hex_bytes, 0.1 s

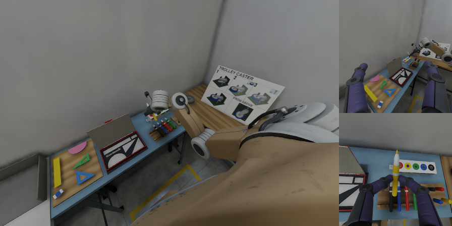R -104 478 473, -29 80 53, 80 -10 59, 8, tips 0 -12 145, 0 12 146. L -435 273 -13, 26 7 96, 96 -8 -25, 126, tips 0 75 146, 0 -74 147. Base. Head -37 46. Camera 1499, 0 72 69, 100 0 0

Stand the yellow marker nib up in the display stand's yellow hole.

8708718408238D881CFFF800800800800800800801803803800800800000800800800800800800800800800800800
